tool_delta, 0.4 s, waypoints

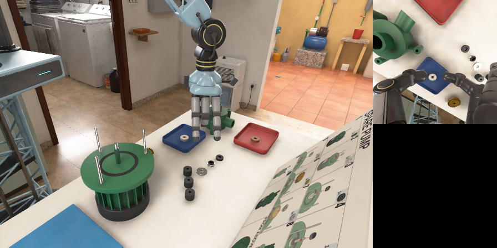R 66 383 678, 1 100 -2, 3 -2 -100, 33, tips 0 -29 158, 30 124 157, 0 27 160, -30 120 161. Base. Camera 467, 2 51 86, 100 -3 0

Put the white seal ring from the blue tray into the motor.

R444498528503498502500t500500500i500500500m500500500r500503497 B500500500
